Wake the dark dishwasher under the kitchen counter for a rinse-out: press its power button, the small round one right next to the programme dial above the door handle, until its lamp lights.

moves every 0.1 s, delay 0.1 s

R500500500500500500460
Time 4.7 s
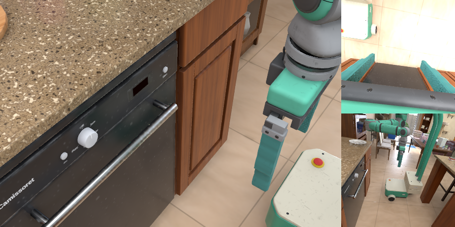C546 R541622347500600500441500420128e513555440

R493504501501500502460
R483509504504500505460
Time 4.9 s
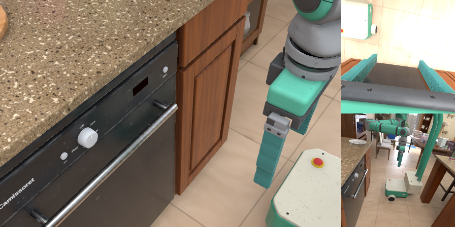C546 R541622347500600500441500420101e513555440

R471515506507500509460
R461521508509500512460
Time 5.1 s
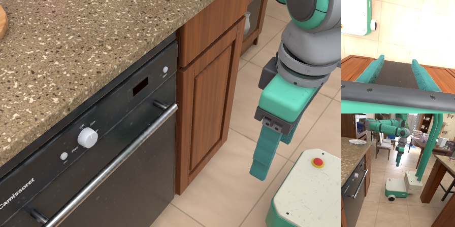C546 R536624348495600504441500420062e513555439

R455523509510500514460
R453523510510500514464
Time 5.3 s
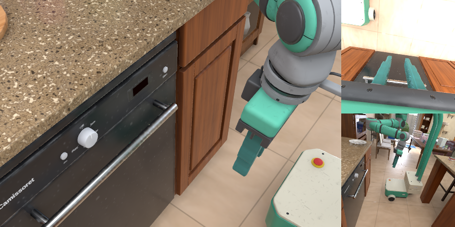C546 R527630350486598511441500420022e513553436

R454523510510500514500
R454523510510500515500e504502483
